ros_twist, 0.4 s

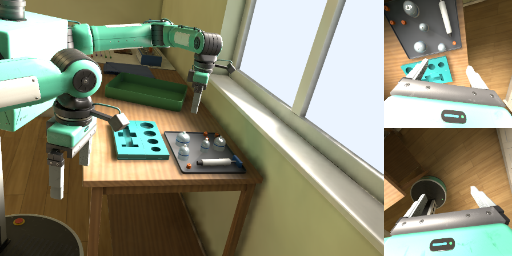R 421 -397 242, 0 0 -100, 0 -100 0, 110. L 615 147 242, 0 0 -100, 0 -100 0, 96. Base. Camera 652 -928 633, -3 91 -41, 98 11 18

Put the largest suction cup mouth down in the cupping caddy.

right_twist: {linear: {x: 0.001, y: 0.001, z: 0.000}, angular: {x: 0.00, y: 0.00, z: 0.00}}
right_gripper: {position: 0.110}
left_twist: {linear: {x: -0.054, y: 0.234, z: -0.024}, angular: {x: 0.00, y: 0.00, z: 0.00}}
left_gripper: {position: 0.074}
cmd_vel: {linear: {x: 0.000, y: 0.000}, angular: {z: 0.000}}
